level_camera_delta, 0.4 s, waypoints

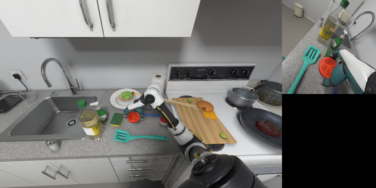R -38 494 403, -2 100 -7, -99 -1 15, 69, tips 15 3 124, 24 88 125, 6 86 126, -10 41 65, -21 39 59. Base. Head -33 37. Camera 589, 0 61 79, 100 -1 0

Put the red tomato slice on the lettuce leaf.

R500500500500500500496t500503500i500498500m500499500r500500500l500500500 B511512571
